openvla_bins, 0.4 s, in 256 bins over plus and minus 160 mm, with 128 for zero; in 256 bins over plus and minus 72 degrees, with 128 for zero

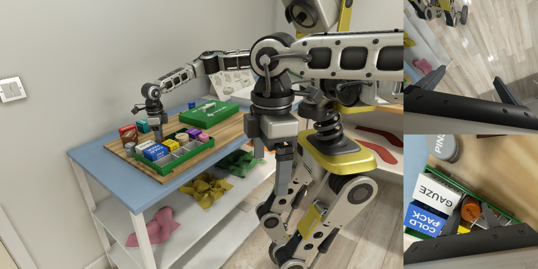R -174 23 1013, 8 89 44, -2 -44 90, 48. L 128 65 462, 8 89 44, 10 43 -90, 110. Base. Camera 519, -9 -89 -44

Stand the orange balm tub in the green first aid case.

127 116 123 128 128 128 130 128 128 128 128 128 128 255 128 128 128
